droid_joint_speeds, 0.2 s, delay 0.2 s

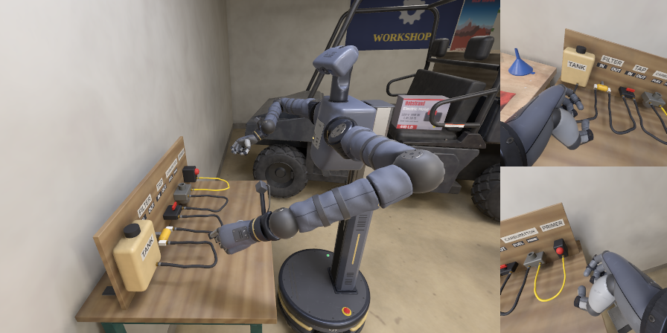R joints 83 60 -101 137 19 -61 145, 489 -118 159, 33 67 -66, 88 -48 -4, 11, tips 17 29 107, 17 65 108, 6 43 74, -10 40 66, -22 39 59. L joints 43 103 -68 103 160 -17 -12, 480 465 162, 33 -69 -65, -90 -43 0, 11, tips 18 -28 107, 17 -65 108, 7 -43 74, -10 -40 66, -22 -39 59. Torso joints 741. Base. Camera 375 1025 655, 4 -90 -44, -100 -3 -2

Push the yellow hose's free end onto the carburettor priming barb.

[-0.04, 0.04, -0.01, 0.02, -0.10, 0.04, 0.00, 0.89, 0.000, 0.000, 0.000, 0.000, 0.000, 0.000, 0.000, 0.000, 0.000, 0.000, 0.000, 0.000, 0.000, 0.000, 0.000, 0.00, 0.01, 0.01, 0.02, -0.01, 0.01, 0.01, 0.89, 0.000, 0.000, 0.000, 0.000, 0.000, 0.000, 0.000, 0.000, 0.000, 0.000, 0.000, 0.000, 0.000, 0.000, 0.000, 0.000, 0.000, 0.000, 0.00]
